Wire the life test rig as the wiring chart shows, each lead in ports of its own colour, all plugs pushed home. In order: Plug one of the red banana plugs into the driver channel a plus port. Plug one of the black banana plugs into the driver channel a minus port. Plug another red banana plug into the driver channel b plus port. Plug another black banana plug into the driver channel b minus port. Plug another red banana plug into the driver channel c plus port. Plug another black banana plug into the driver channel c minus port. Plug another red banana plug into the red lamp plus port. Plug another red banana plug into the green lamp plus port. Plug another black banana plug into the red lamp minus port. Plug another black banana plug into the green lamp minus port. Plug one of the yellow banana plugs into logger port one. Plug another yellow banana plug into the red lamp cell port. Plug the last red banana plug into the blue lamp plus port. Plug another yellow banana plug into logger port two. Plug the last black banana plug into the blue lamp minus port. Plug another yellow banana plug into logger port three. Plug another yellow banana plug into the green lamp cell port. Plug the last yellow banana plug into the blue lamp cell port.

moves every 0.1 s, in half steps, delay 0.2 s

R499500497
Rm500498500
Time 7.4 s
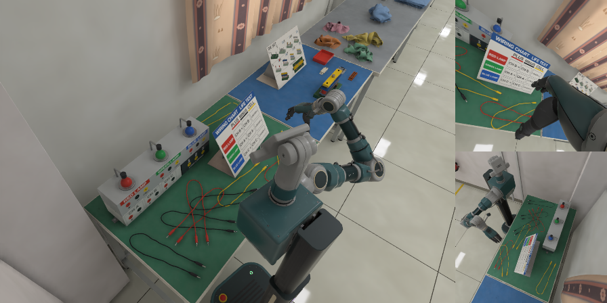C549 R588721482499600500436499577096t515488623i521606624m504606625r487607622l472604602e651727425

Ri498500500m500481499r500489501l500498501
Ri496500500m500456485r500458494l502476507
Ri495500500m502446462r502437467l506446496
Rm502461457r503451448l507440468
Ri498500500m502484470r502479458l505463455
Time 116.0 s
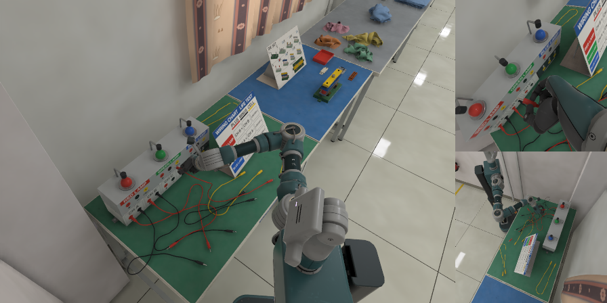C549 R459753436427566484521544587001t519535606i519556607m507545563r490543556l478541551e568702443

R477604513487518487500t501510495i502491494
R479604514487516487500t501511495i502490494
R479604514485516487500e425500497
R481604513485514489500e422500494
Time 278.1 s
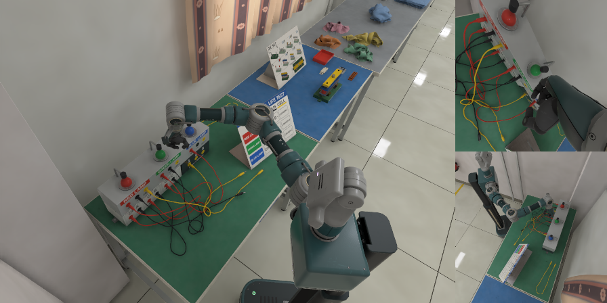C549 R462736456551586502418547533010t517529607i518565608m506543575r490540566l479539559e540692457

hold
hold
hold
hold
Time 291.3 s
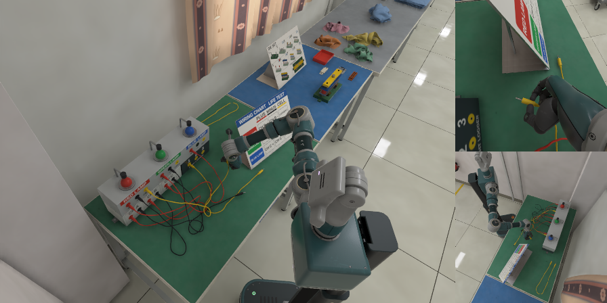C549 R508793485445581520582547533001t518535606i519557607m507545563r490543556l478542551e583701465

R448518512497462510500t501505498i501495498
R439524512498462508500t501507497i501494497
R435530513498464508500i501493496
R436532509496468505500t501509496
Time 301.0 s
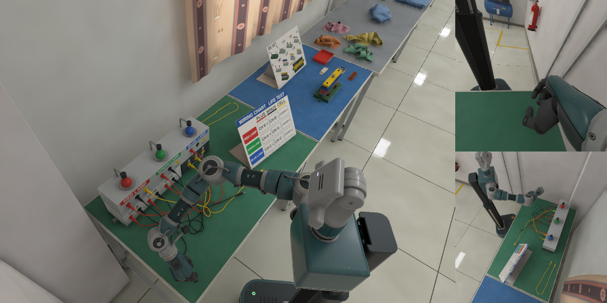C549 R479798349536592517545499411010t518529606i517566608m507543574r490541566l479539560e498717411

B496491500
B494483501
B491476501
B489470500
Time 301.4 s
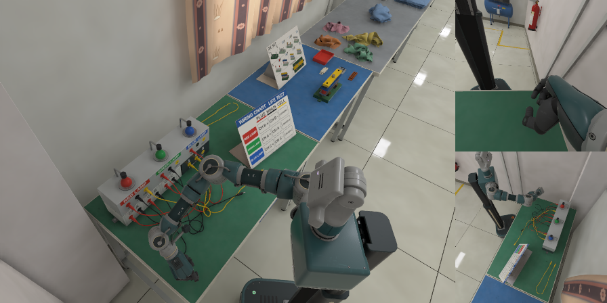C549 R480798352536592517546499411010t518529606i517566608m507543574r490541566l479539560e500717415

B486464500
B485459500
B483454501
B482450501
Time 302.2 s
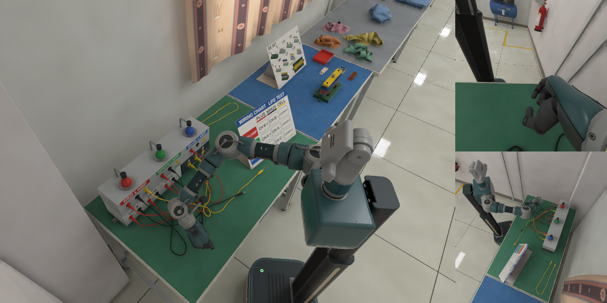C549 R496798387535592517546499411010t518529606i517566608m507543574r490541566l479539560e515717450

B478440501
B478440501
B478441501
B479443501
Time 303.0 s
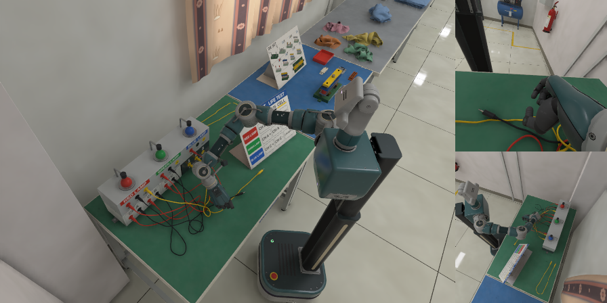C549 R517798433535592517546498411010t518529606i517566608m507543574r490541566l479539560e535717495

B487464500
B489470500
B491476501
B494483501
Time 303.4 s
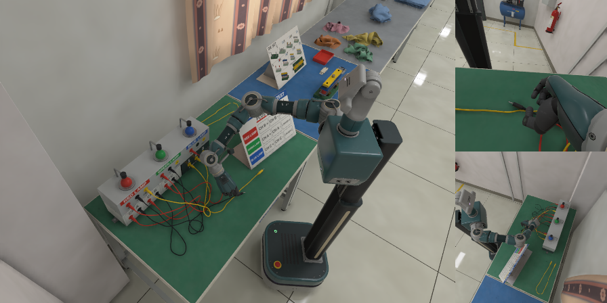C549 R523798448535592517546498411010t518529606i517566608m507543574r490541566l479539560e541717510

B496490500
hold
hold
hold
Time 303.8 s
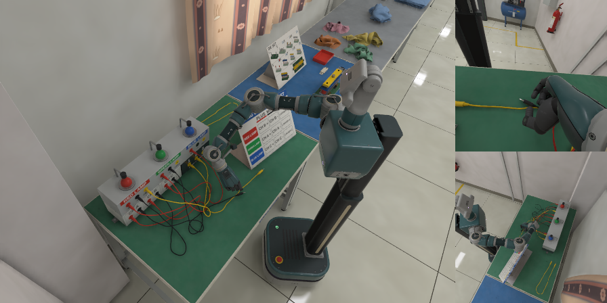C549 R525798453535592517547498411010t518529606i517566608m507543574r490541566l479539560e544717515

hold
hold
R498508493504504495500
R494518485507506492500
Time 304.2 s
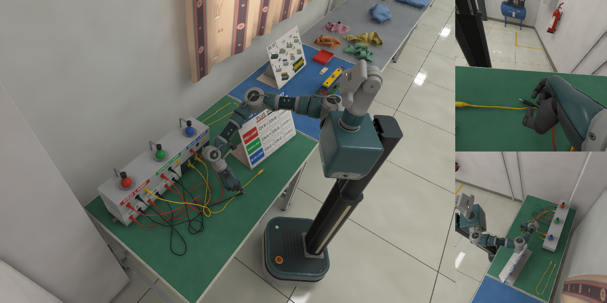C549 R525798453535592517547498412010t518529606i517566608m507543574r490541566l479539560e544717515

R497524484507506492500
R503522490506506496500
R506512496
hold
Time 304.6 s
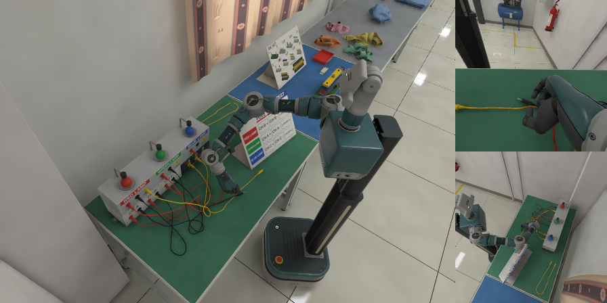C549 R525802451541589519542500409010t518529606i517566608m507543574r490541566l479539560e543720510

hold
R507506492
R511514485
R514520482
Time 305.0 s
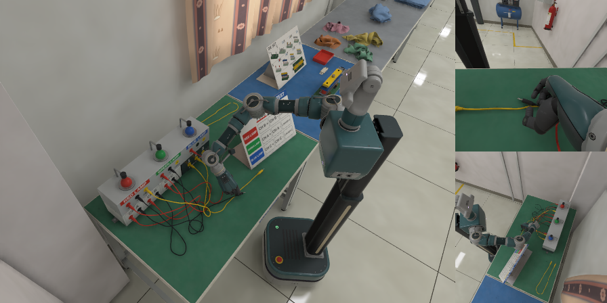C549 R525803450541589519542500409010t518529606i517566608m507543574r490541566l479539560e543721510

R513522481
R511528485
R510530489
R506528494
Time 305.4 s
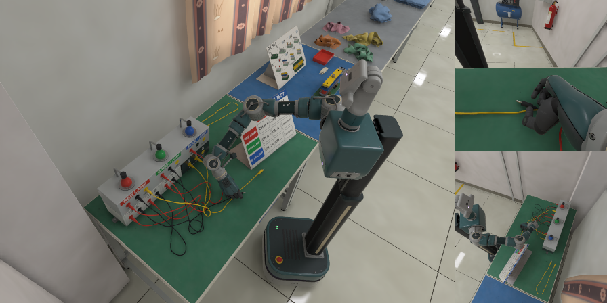C549 R528809447541589519542500409010t518529606i517566608m507543574r490541566l479539560e543724507

R504522495
R503516497
R503510499
Rt499499501
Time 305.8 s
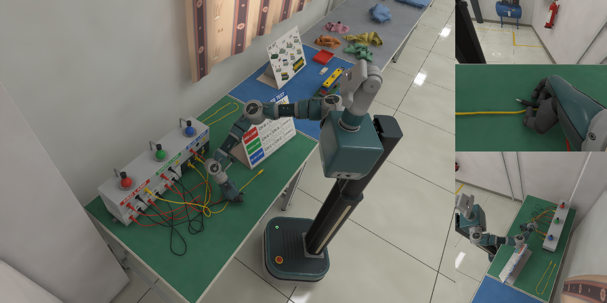C549 R528813446541589519542500409010t519530605i517566608m507543574r490541566l479539560e543727505

R503506497
Rt499504502i501495500
hold
Rt498499501i500495500
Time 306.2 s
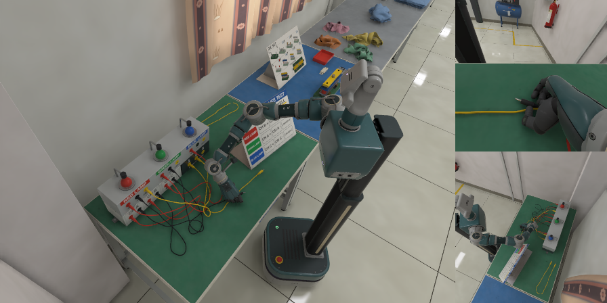C549 R528813446541589519542500409009t519530605i518564608m507543574r490541566l479539560e543727505

Ri500495500
Ri501495500
Ri501495500
Ri500495500
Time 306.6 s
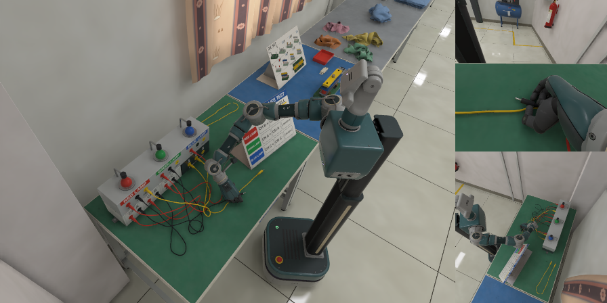C549 R528813446541589519542500409005t519531605i518558608m507543574r490541566l479539560e543727505

Ri500498500
Rt499503500i501497498m500500499l500500499
Rt499507499i501493496m500500497r500500497l500500497
Rt499511497i502490494
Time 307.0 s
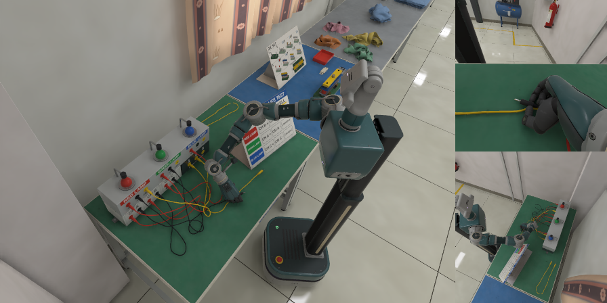C549 R528813446541589519542500409003t519531605i519554608m507543574r490541566l479539559e543727505

Rm500500497r500500497l501500497
R504502499t499509496i502489494m500500497r500500497l501501498
R504498499t499509496i503488494m500500497l501501498
R504490499t499510496m500500497r500500497l500500498
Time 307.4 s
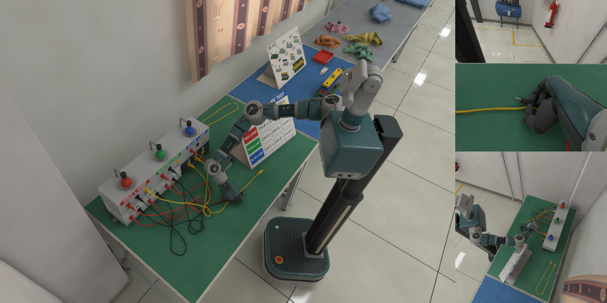C549 R528813446541589519542500409000t520534606i520555608m507543569r490540561l479540555e543727505

R503482499
R501474498t499509495m500500497r500501497l500500498
R499468496t500506497i502492496m500500497l500501498
R499472496t500504497i502493496m500500497r500501498l500501498
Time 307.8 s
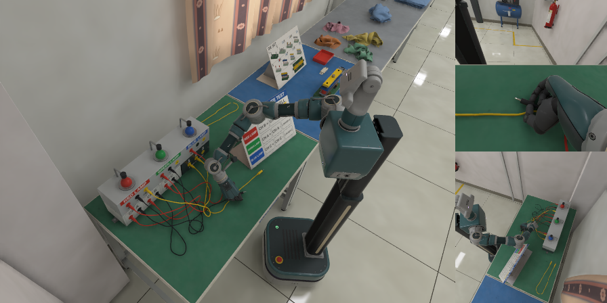C549 R528810446541589519542500409000t519534607i519554609m507543567r490541559l479540553e543725506

Rm500501498r499501498
Rl500501499
Rm500501499r499501499
hold
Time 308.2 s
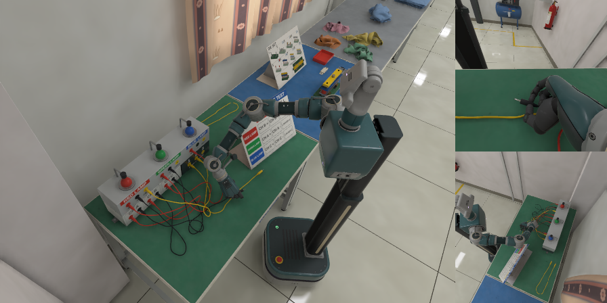C549 R527806446541589519542500409001t519534607i520555609m507544563r490542556l478541551e543723507

R503498499
R503484499501494503500
R500470500504486508500
R497460503505480516500
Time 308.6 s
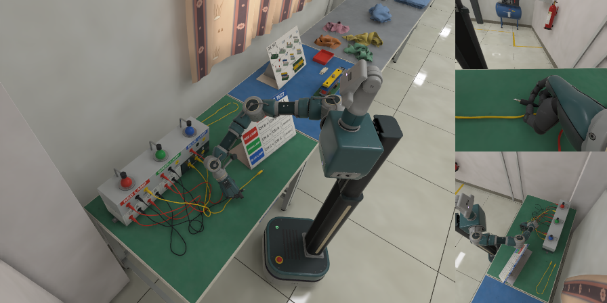C549 R527804446539590521545501411001t519534607i520555609m507545563r490542556l478542551e542722507

R496458505507476523500
R495462509507474525500
R494468511505472523500
R492476512503470522500
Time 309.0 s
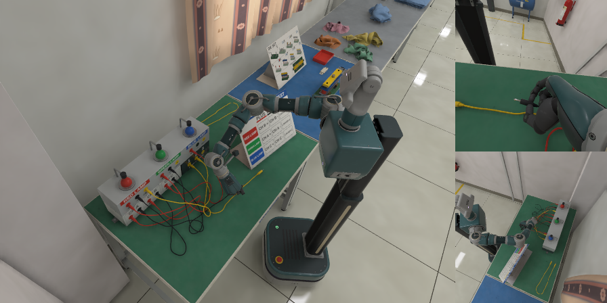C549 R525797448521593530558513420001t519534607i520555609m507545563r490542556l478542551e541712508

R489478513503468522500
R491480514504468520500
R491482516503468518500
R490484518503466516500
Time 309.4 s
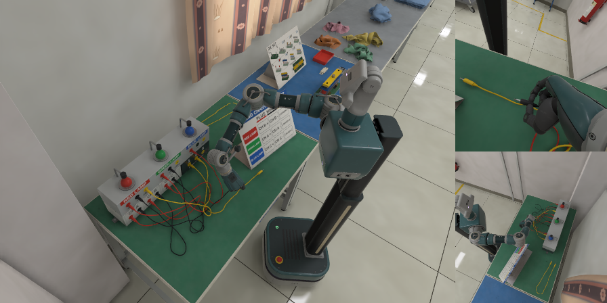C549 R522792451499594535572525435001t519534607i520555609m507545563r490542556l478542551e540705509

R490484518503466516500
R490484518501466515500
R489484520502466513500
R489486522503464511500
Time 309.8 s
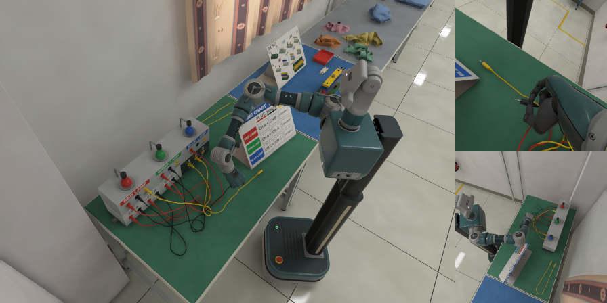C549 R519789456481592533582534455001t519534607i520555609m507545563r490542556l478542551e540700510

R487486521503464511500
R486486523501464511500e503476505
R486486523501464511500e505474510
R486486525503464509500e506480513
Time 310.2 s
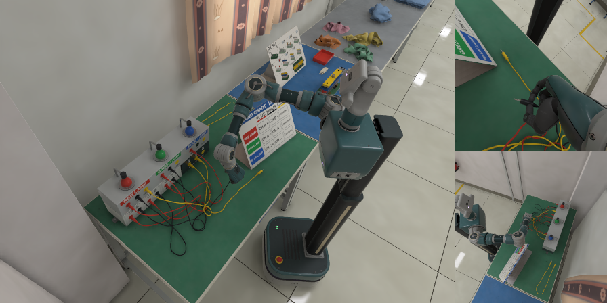C549 R515787460467590528588540475001t519534607i520555609m507545563r490542556l478542551e541695511

R486488525503464509500
R483488528503464509500
R482486530504464508500
R479486531504464508500
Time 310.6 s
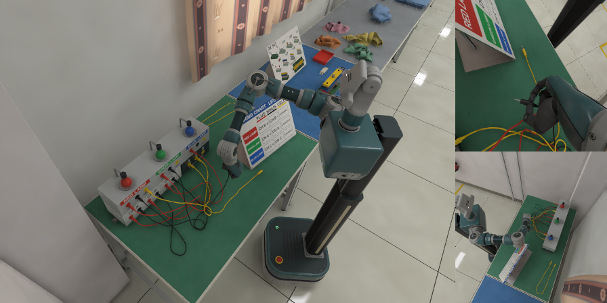C549 R511783466454587518588547502001t519534607i520555609m507545563r490542556l478542551e542691514

R477486531504464508500
R474486534506464508500
R473486538506464508500
R470488541506464508500
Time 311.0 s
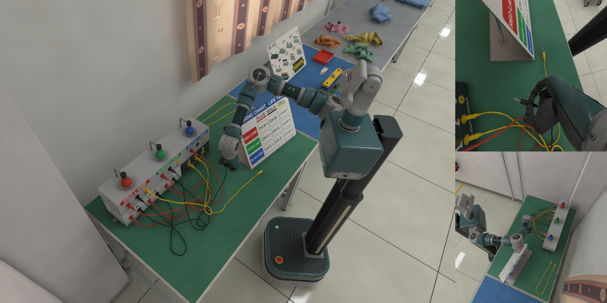C549 R505781473446584508582550526001t519534607i520555609m507545563r490542556l478542551e544688519

R464490545506466508500t501504498r500501500
R457492549507466511500
R449496553507466511500e517512537
R448502550505468510500e517520537
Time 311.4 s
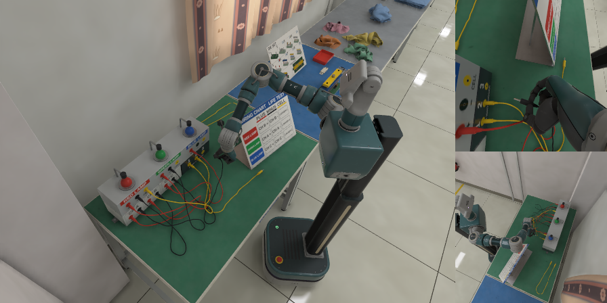C549 R498779481441581498572553545001t519533607i520554609m507545563r490543556l478542551e548686524

R454508546504474508500t500505497i500492495
R465508531502480507500t500507496i500491494
R477508518499488504500t500505497i500493496
R489506509499494502500
